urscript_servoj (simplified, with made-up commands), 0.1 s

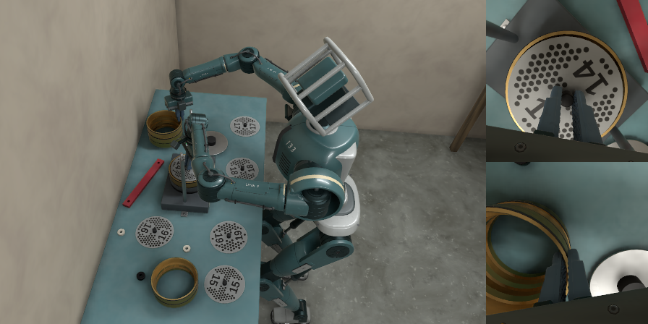R joints 95 47 -111 65 -79 75 -103, 560 -379 90, 0 0 -100, -87 -50 0, 5. L joints 87 -3 -92 74 76 -92 108, 477 -77 127, 18 11 -98, 50 -87 0, 14. Torso joints 325. Base. Camera 265 1007 1353, 0 -67 -74, -100 -6 5
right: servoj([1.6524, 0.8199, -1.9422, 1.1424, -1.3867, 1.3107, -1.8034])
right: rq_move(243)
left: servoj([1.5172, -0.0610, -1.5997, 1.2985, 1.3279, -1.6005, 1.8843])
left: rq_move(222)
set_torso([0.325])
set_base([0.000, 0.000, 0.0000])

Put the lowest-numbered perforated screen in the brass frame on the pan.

right: rq_move(255)
left: servoj([1.4938, -0.0669, -1.6256, 1.2843, 1.3125, -1.5687, 1.8844])
left: rq_move(255)
